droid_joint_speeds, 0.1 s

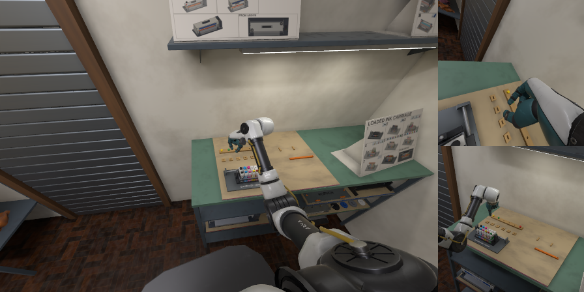R joints 30 17 93 35 -87 -23, 568 -275 122, 3 3 -100, 87 49 4, 5, tips 15 32 124, 16 61 125, 7 44 68, -10 40 61, -21 39 55. Torso joints 398. Base. Camera 77 -29 665, 69 -22 -69, -31 -95 0

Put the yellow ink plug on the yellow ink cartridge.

[0.61, -0.30, -1.21, -0.24, 0.44, -0.47, 0.94, 0.000, 0.000, 0.000, 0.000, 0.000, 0.000, 0.008, 0.003, 0.017, 0.000, -0.007, 0.016, -0.003, -0.008, 0.009, 0.000, 0.000, 0.000, 0.00]
